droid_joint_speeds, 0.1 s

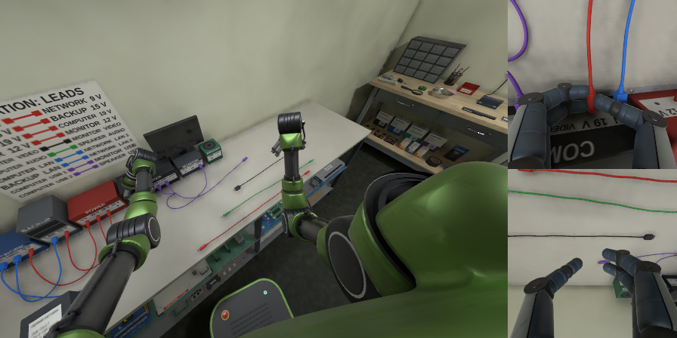R joints 16 24 118 -22 -102 -135, 582 -381 1047, 27 12 -96, -39 92 0, 29, tips 0 -23 145, 12 22 146, -12 23 147. L joints -3 48 44 -49 -101 -86, 703 287 884, -6 15 -99, -13 98 16, 4, tips 0 10 127, 12 -12 131, -12 -11 130. Torso joints 600. Base. Head -24 50. Camera 102 -33 1601, 59 -26 -77, -41 -91 0

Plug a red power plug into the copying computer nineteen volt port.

[0.00, 0.00, 0.00, 0.00, 0.00, 0.00, 0.77, 0.000, 0.000, 0.000, 0.000, 0.000, 0.000, 0.000, 0.000, 0.000, 0.01, 0.05, -0.10, 0.01, 0.03, 0.03, 1.00, 0.000, 0.000, 0.000, 0.000, 0.000, 0.000, 0.000, 0.000, 0.000, 0.000, 0.000, 0.000, 0.00, 0.00, 0.00]
